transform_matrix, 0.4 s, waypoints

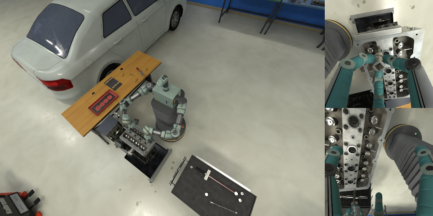R 503 -151 1032, -13 9 -99, -95 27 15, 142, tips 0 -82 147, 71 41 147, -71 41 146. L 543 73 1018, 18 -1 -98, 93 32 16, 17, tips 0 17 146, 15 -9 146, -14 -8 145. Base. Camera 758 556 2515, -37 -33 -87, -55 83 -9
right matrix: -0.278 -0.952 -0.127 0.503 -0.959 0.269 0.088 -0.151 -0.050 0.147 -0.988 1.032; gripper: 0.142; thumb: 0.000 -0.082 0.147; index: 0.071 0.041 0.147; middle: -0.071 0.041 0.146
left matrix: -0.316 0.932 0.177 0.543 0.946 0.323 -0.011 0.073 -0.068 0.164 -0.984 1.018; gripper: 0.017; thumb: 0.000 0.017 0.146; index: 0.015 -0.009 0.146; middle: -0.014 -0.008 0.145
base: 0.000 0.000 0.000

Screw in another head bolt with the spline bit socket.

right matrix: -0.278 -0.952 -0.128 0.504 -0.959 0.269 0.087 -0.152 -0.049 0.147 -0.988 1.032
left matrix: -0.318 0.931 0.178 0.606 0.946 0.325 -0.011 0.071 -0.068 0.164 -0.984 1.025; gripper: 0.002; thumb: 0.000 0.000 0.137; index: -0.006 0.004 0.132; middle: 0.006 0.005 0.132
